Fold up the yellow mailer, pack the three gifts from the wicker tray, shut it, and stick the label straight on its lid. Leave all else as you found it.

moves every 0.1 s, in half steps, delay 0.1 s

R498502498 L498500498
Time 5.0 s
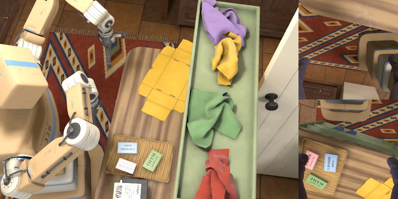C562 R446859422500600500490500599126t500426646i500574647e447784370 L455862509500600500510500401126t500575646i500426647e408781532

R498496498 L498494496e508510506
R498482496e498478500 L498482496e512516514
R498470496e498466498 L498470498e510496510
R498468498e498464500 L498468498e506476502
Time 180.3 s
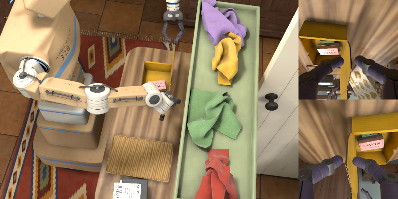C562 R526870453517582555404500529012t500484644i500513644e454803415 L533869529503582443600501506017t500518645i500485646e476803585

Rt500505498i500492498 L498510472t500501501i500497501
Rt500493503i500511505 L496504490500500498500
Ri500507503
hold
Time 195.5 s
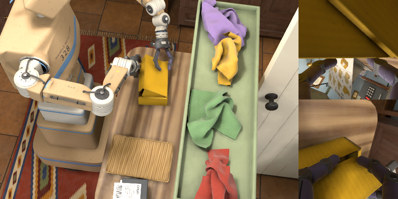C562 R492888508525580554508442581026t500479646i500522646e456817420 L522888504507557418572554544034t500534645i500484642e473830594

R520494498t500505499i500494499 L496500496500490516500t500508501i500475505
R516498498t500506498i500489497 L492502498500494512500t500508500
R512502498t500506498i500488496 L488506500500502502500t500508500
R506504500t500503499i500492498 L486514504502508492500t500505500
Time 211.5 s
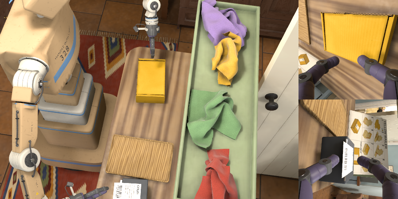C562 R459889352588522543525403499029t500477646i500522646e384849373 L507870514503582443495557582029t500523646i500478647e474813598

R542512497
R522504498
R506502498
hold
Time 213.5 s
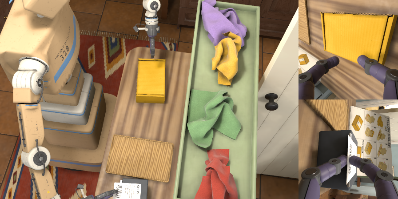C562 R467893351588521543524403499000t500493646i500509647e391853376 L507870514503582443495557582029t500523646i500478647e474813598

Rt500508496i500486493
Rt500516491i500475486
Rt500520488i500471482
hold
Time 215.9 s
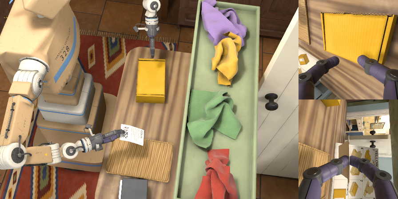C562 R475873416588521543524403499000t500495644i500506646e380823364 L507870514503582443495557582029t500523646i500478647e474813598

R524500600
R524500602
R524498600
R522500598
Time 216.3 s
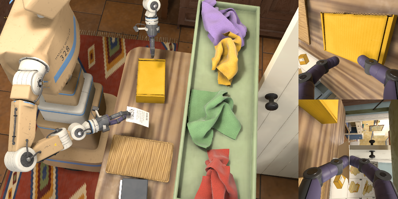C562 R481873438588520543523403499000t500495644i500506646e386842369 L507870514503582443495557582029t500523646i500478647e474813598

R522502600
R524502602e553584563
R524500600e555574571
R522500600e553570579
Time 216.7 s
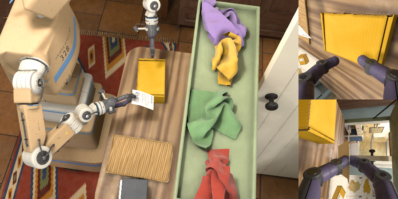C562 R487873460588520544523403499000t500495644i500506646e396861383 L507870514503582443495557582029t500523646i500478647e474813598

R522502598500498500500e549566587
R524502598e545558593
R525512592e541546591
R525526580e533532581
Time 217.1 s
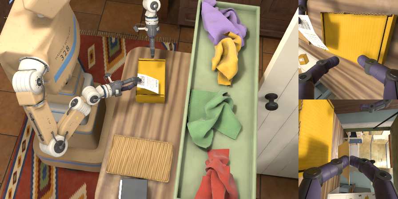C562 R492873479587520544523403499000t500495644i500506646e403872399 L507870514503582443495557582029t500523646i500478647e474813598

R519526554
R508514522
hold
R496502498
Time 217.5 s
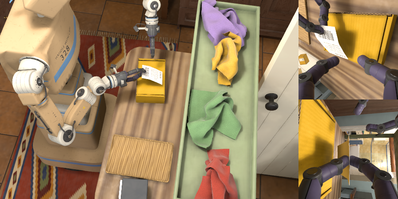C562 R496877491587520544523403499000t500495644i500506646e408877411 L507870514503582443495557582029t500523646i500478647e474813598

hold
R500510500 L504504484
R502520498 L511506458
R500526498 L515508442
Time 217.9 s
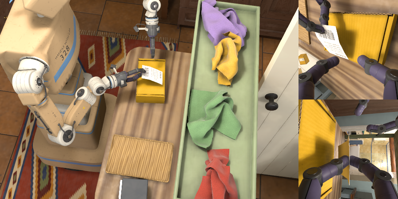C562 R496878491587520544523403499000t500495644i500506646e407877411 L508871512503582443495557582029t500523646i500478647e475813594

R496526498 L517508438
R492522500500498502500 L519510440500498498500
R488520500500498506500 L519510440
R486518500500500512500 L517514442
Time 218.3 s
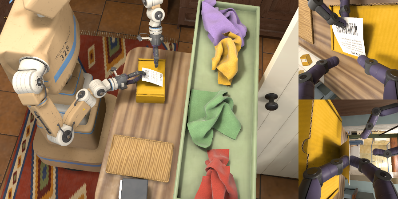C562 R496883491587521545524403499000t500495644i500506646e406877410 L513873498503582443495557582029t500523646i500478647e477813579

R486516500500500518500 L515522446
R486516500500500522500 L511538458
R488514502500500522500 L504552480
R492512502500500522500 L500556494
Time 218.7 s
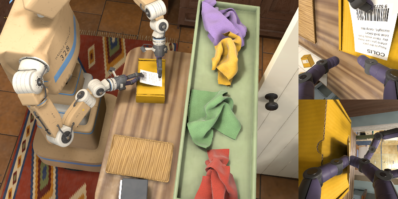C562 R493887491583533545537407499000t500496644i500506646e407877409 L516879488503582443495557582029t500523646i500478647e477816568

R494508502500500518500 L498544500
R494506500500500510500 L498536500
L498534502
L498524502
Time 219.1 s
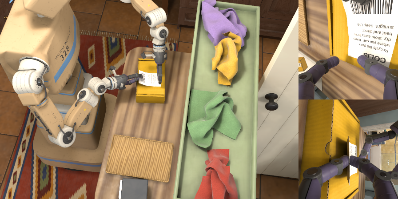C562 R492889491580541545546411498000t500496644i500506646e408876409 L516887487503582443495557582029t500523646i500478647e476820567

L496516502t500504501
Lt500508503
Lt500510503
Rt500517491i500473484 Lt500512504
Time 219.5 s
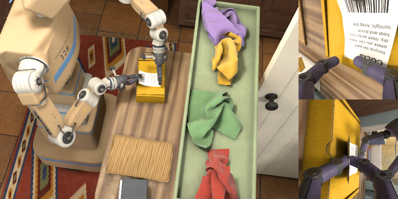C562 R492889491579541545546411498000t500496644i500506646e409876409 L516889488504582443495557582022t500516643i500478647e476821567

Rt500508496i500486493 Lt500513504
Rt500499500i500500501 Lt500514505
Rt500498500i500502500 Lt500515505
Rt500496500i500504500 Lt500516505
Rt500488500i500512499 Lt500517504
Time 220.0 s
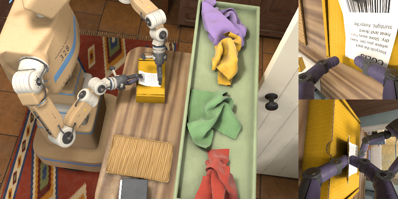C562 R492889491579541545546411498000t500493645i500508646e409876409 L516889487504582443495557582024t500518644i500478647e476821566

Rt500484501i500512500 Lt500518504
Rt500485501 Lt500519504
Rt500488501 Lt500519505
R496506502498500502500t500489501 Lt500520505
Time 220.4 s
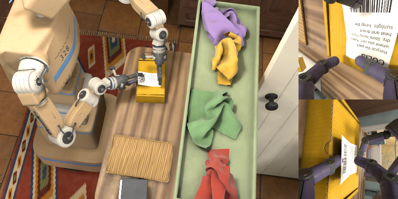C562 R492888491580540545546411498020t500482644i500519646e409876409 L516889487504582443495557582025t500519644i500478647e476821566

Rt500489502 Lt500521505
Lt500521504
R494508500t500489503 Lt500522504
R496508500
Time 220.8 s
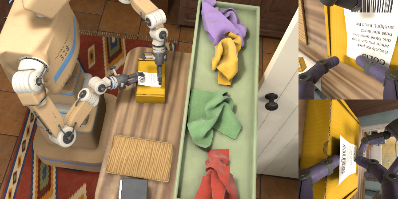C562 R492888491579541545547412498023t500480644i500520646e409876409 L516888487504582443495558582026t500520645i500478647e476821566

R496506500 Lt500522504
R498506500t500490503
R498506502 Lt500522504
R498504502
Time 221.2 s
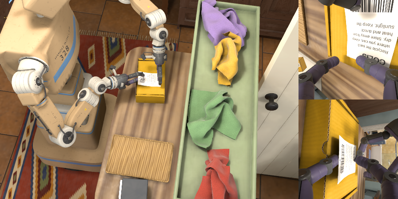C562 R492887491579541545547412498025t500478646i500520646e410875409 L516888487504582443495558582027t500521645i500478647e476821566

R500504502
R500502502t500493502 L496518504t500522504
R500502502t500494502
R502500502t500496501 Lt500523504
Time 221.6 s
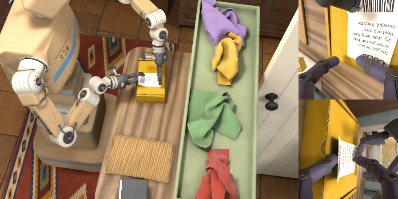C562 R493887491579542545547412499028t500475647i500520646e410875409 L516888487504582443495558582027t500521645i500478647e476821566

R502500502t500497501
R498500502502498500500t500499500
R494502502504494502500t500501500
R486502500506490502500t500502499
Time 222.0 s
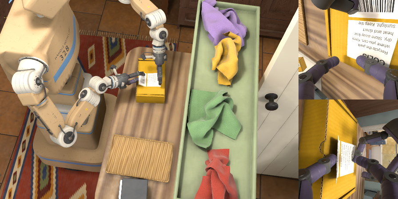C562 R493886491579542545547412499030t500473648i500520646e411875408 L516888487504582443495558582027t500521645i500478647e476821566

R478502500508484502500t500503499
R466500501512478500500t500504499
R462494497512476500500 Lt500523503
R468486480504474500500t500503499e509452436
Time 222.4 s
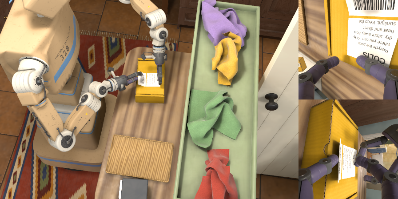C562 R488886491572538558548412498026t500477647i500520646e409870399 L516888487504582443495558582028t500522645i500478647e476821566

R477472456494470498500 Lt500522503
R487468440486468496500 L496512504
R495472434482468496500 L496500506
R503478432480468496500 L496486506
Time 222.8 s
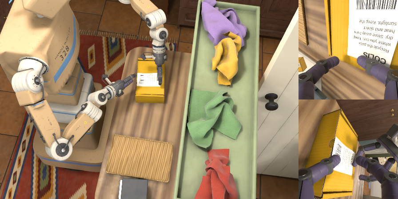C562 R483881483561540569546412511024t500479646i500520646e411859386 L516888487504582443495558582029t500523645i500478647e476821566

R509480428480468496500 L496476506t500517503
R513482426482468496500 L496474506t500510502
R513482426482468494500 L496474502t500497500
R513482426482470494500 L496482502t500485498
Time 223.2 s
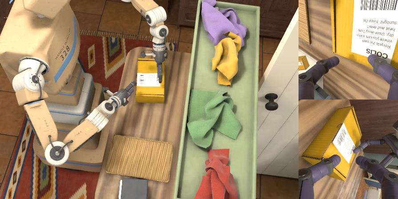C562 R485876465543549576536414535024t500479646i500520646e413841375 L516883487504582443495557582048t500542649i500478647e477817568

R515482424480468494500 Lt500484498
R515484426480468496500 Lt500488498
R515484430482470496500
R509486450486478496500
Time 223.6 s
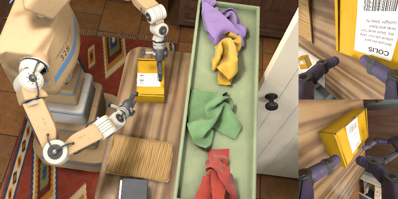C562 R488873449528558576523419554024t500479646i500520646e418831374 L516881487504582443495557582031t500525646i500478647e477817568

R504492478
hold
hold
L470510500
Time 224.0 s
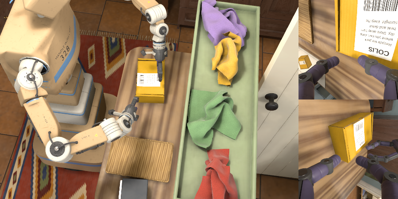C562 R489871444523561576518421559024t500479646i500520646e420829374 L516881487504582443495557582030t500524646i500478647e477817568

L446520499
L456532501e498520524
L480540500
L494536502
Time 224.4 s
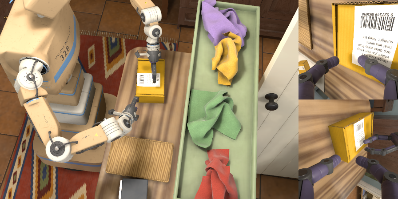C562 R489871444523562575518421559024t500479646i500520646e420829374 L508886487504582443495557582030t500524646i500478647e477821573

L498526502
L498516502
L498506500t500506502
L498482500t500508503
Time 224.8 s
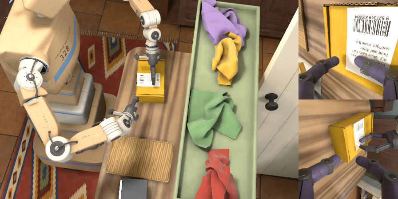C562 R489871444523562575518421559024t500479646i500520646e420829374 L508889487504582443495557582024t500518644i500478647e476823573

L494460500t500509503
L476466502t500504501
L462490503t500499500
L470520502
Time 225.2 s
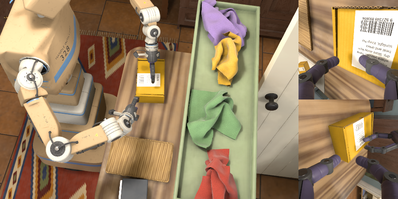C562 R489871444523562575518421559024t500479646i500520646e420829374 L505883487504582443495557582032t500526647i500478647e477821575

L486536502
L494534502
L498524502
L498516502
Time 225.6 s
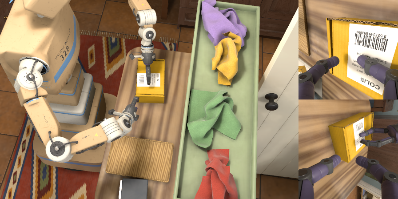C562 R489871444523562575518421559024t500479646i500520646e420829374 L503889487504582443495557582026t500520645i500478647e476824576

L498508500
L498484500t500507502
L494462500t500508502
L478466500t500504501
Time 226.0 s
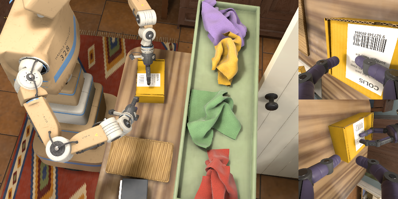C562 R489871444523562575518421559024t500479646i500520646e420829374 L503887487504582443495557582029t500523646i500478647e477823576

L462488503t500499500
L468518502
L484538502
L496536502
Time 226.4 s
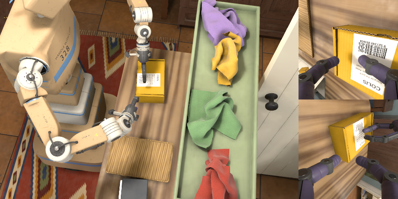C562 R489871444523562575518421559024t500479646i500520646e420829374 L497886487504582443495557582030t500524646i500478647e476825578

L498524502e500504496
L498516502t500503501
L498506500t500506502
L498482500t500508503
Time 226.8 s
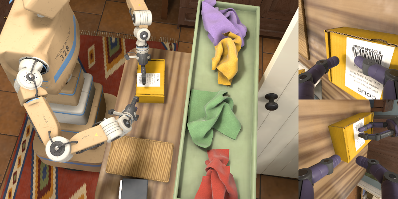C562 R489871444523562575518421559024t500479646i500520646e420829374 L497890488504582443495557582024t500518644i500478647e476826578

L494460500t500509503
L478468500t500504501
L462490503t500499500
L470518502t500498499
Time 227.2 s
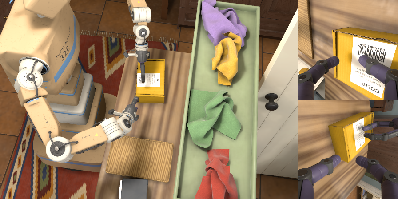C562 R489871444523562575518421559024t500479646i500520646e420829374 L494884487504582443495557582032t500526647i500478647e476823580

L486536502
L494536502
L498524502
L498516502t500502501
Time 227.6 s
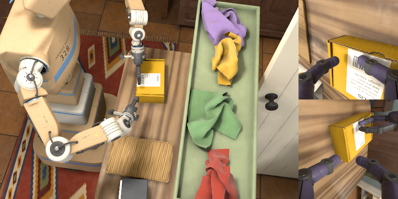C562 R489871444523562575518421559024t500479646i500520646e420829374 L491889487504582443495557582028t500522645i500478647e476827580

L498506500
L498482498t500507503
L498460498t500508503
L498468500t500503501
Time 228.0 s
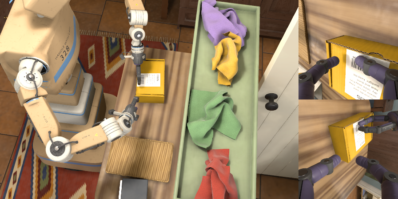C562 R489871444523562575518421559024t500479646i500520646e420829374 L491887487504582443495557582029t500523646i500478647e476825580

L498488502t500499500
hold
hold
L498468518498498500500
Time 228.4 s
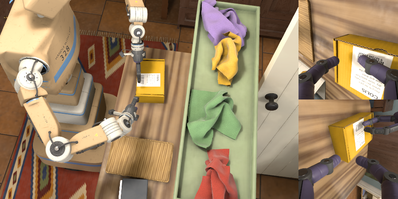C562 R489871444523562575518421559024t500479646i500520646e420829374 L491884487503582443495557582030t500524646i500478647e476824580

L497438540494498498500e499466550
L497450568490496498500e489478584
L497480590488494498500e474504608
L498494602486492498500e460514617
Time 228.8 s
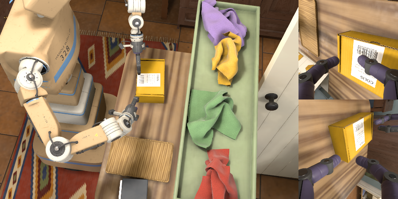C562 R489871444523561575518421559024t500479646i500520646e420829374 L491875498506579439493562578030t500524646i500478647e473821597

L496496604486492500500
L496498602486492500500
L498496600484492498500
L498496602484492498500
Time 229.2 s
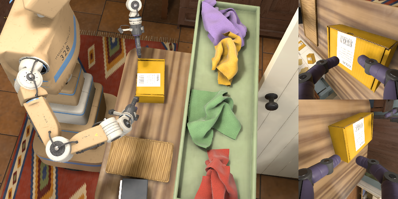C562 R489871444523562575518421559024t500479646i500520646e420829374 L491873520512572431489570571030t500524646i500478647e459824622

L498496600486494498500
L498498602486492498500
L497498594486492498500
L497498556
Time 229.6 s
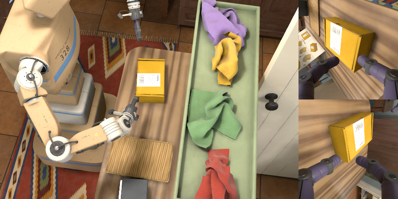C562 R489871444523562575518421559024t500479646i500520646e420829374 L491872540517565425486576563030t500524646i500478647e444823635

L498502520
L500504500
hold
hold
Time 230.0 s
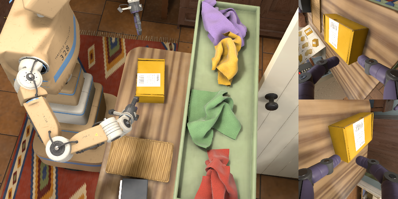C562 R489871444523562575518421559024t500479646i500520646e420829374 L491871547518562424486579560030t500524646i500478647e438821639

hold
hold
L496502496
hold
hold
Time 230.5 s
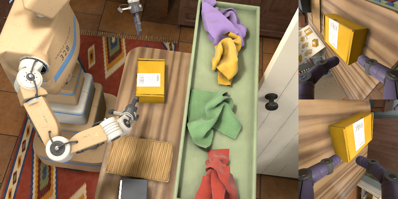C562 R489871444523562575518421559024t500479646i500520646e420829374 L490871547518562424486579560030t500524646i500478647e438821639

hold
hold
hold
hold
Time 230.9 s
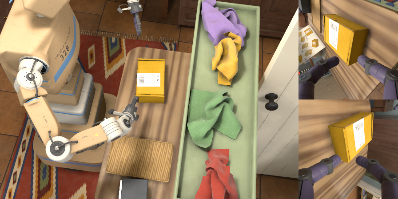C562 R489871444523562575518421559024t500479646i500520646e420829374 L490871547518562424486579560030t500524646i500478647e438821639

hold
hold
hold
hold
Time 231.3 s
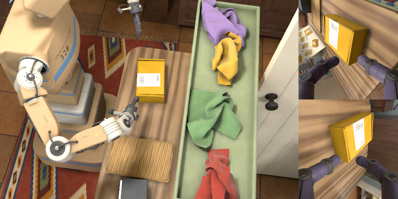C562 R489871444523562575518421559024t500479646i500520646e420829374 L491871547518562424486579560030t500524646i500478647e438821639

done
